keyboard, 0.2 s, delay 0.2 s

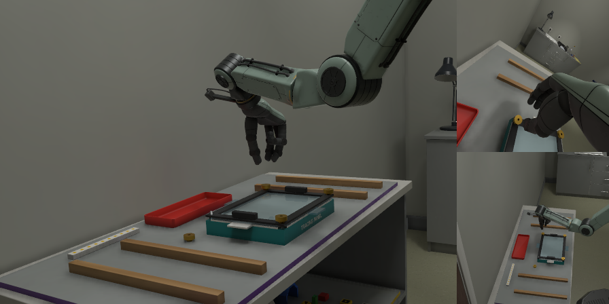R 84 219 1358, 0 100 0, 72 0 70, 33, tips 19 30 149, 31 82 150, 8 82 150, -13 48 79. Base. Camera 370, -1 15 99, 100 6 0

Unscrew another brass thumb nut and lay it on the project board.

> f20
